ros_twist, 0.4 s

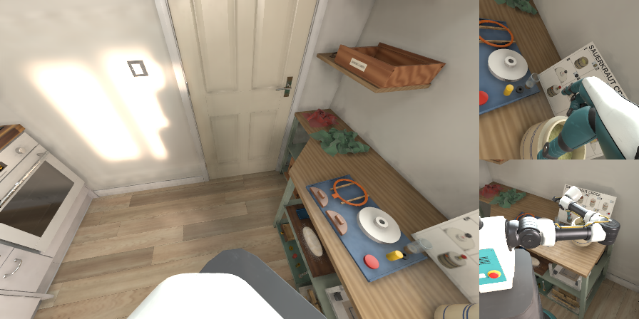R 439 -409 1068, 0 0 -100, 100 0 0, 72, tips 15 -12 123, 15 106 124, 6 43 74, -10 40 66, -22 39 59. Base. Head 40 47. Camera 54 45 1534, 52 44 -73, 64 -77 -1

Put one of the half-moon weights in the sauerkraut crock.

twist: {linear: {x: -0.001, y: 0.001, z: 0.001}, angular: {x: 0.00, y: 0.00, z: 0.00}}
gripper: {position: 0.072}
thumb: {thumb_x: 0.000, thumb_y: 0.000, thumb_z: 0.000}
index: {index_x: 0.000, index_y: 0.000, index_z: 0.000}
middle: {middle_x: 0.000, middle_y: 0.000, middle_z: 0.000}
ring: {ring_x: 0.000, ring_y: 0.000, ring_z: 0.000}
little: {little_x: 0.000, little_y: 0.000, little_z: 0.000}
cmd_vel: {linear: {x: -0.010, y: 0.023}, angular: {z: 0.208}}
head: {pan: 0.00, tilt: 0.00}
